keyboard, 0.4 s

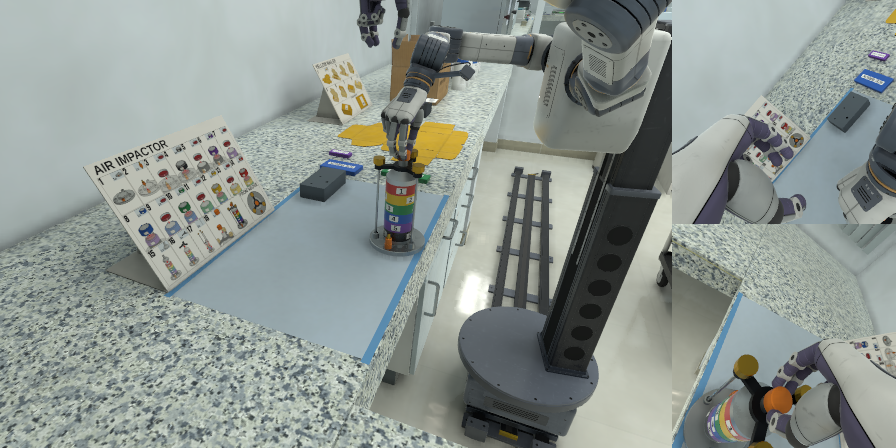R 155 324 906, 0 100 0, -62 0 -78, 22, tips 15 29 124, 24 65 125, 6 66 125, -10 42 56, -22 42 51. L 97 91 905, 0 100 0, 74 0 -67, 40, tips 15 -19 124, 24 -74 125, 6 -74 125, -10 -40 66, -21 -39 60. Base. Camera 567, 0 49 87, 100 0 0

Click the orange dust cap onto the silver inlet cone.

R> f9 x15
